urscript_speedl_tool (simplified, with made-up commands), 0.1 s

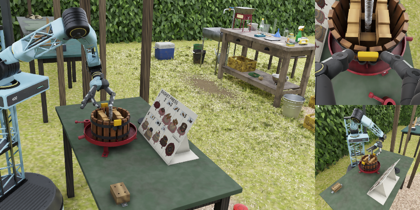R -272 717 1697, 32 65 -69, -91 1 -42, 52, tips 0 -39 176, 30 123 158, 0 36 178, -30 124 158. Base. Camera 909, 2 38 92, 100 -6 0

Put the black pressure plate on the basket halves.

speedl(in_tool([0.055, -0.002, -0.049, 0.03, -0.06, -0.03]), a=5)
rq_move(168)
set_thumb([0.000, 0.000, 0.000])
set_index([0.000, 0.000, 0.000])
set_middle([0.000, 0.000, 0.000])
set_ring([0.000, 0.000, 0.000])
set_base([0.000, 0.000, 0.00])
